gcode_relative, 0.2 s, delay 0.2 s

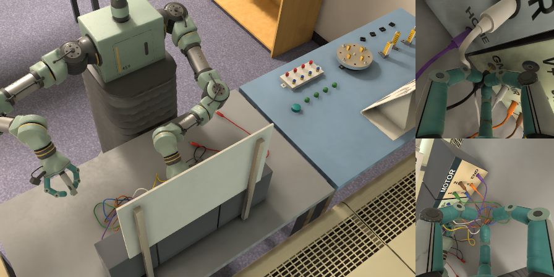R 490 -451 1090, 55 8 -83, -82 -13 -56, 27, tips 0 -21 132, 18 11 133, -18 11 132. L 632 -93 914, 72 -1 -69, 69 -2 72, 7, tips 0 8 130, 13 -5 134, -12 -3 134. Base. Camera 1300 -538 2317, -49 37 -79, 57 82 3

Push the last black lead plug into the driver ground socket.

T2 G91 G1 X0.7 Y0.4 Z0.1 A0.4 B-0.3 C-0.2 S0.0
